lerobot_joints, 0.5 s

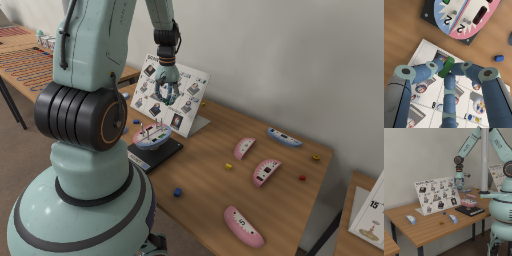R joints -68 25 117 -8 37 -59, 164 405 191, 0 0 -100, -68 73 0, 11, tips 0 -16 147, 8 8 144, -9 8 144. Torso joints 311. Base. Camera 136 -359 598, 14 80 -58, 99 -14 4
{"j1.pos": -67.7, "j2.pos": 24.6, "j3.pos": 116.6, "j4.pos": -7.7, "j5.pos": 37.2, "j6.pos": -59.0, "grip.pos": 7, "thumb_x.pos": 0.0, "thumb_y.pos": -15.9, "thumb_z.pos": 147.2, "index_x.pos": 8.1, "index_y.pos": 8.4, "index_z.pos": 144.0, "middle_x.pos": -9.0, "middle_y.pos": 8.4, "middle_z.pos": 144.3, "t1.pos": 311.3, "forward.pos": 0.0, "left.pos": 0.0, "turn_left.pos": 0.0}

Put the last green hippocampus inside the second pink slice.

{"j1.pos": -67.3, "j2.pos": 25.0, "j3.pos": 116.0, "j4.pos": -7.4, "j5.pos": 37.4, "j6.pos": -59.7, "grip.pos": 0, "thumb_x.pos": 0.0, "thumb_y.pos": -6.9, "thumb_z.pos": 143.2, "index_x.pos": 5.6, "index_y.pos": 3.5, "index_z.pos": 141.7, "middle_x.pos": -6.2, "middle_y.pos": 3.5, "middle_z.pos": 142.4, "t1.pos": 311.1, "forward.pos": -82.6, "left.pos": -34.4, "turn_left.pos": 0.0}
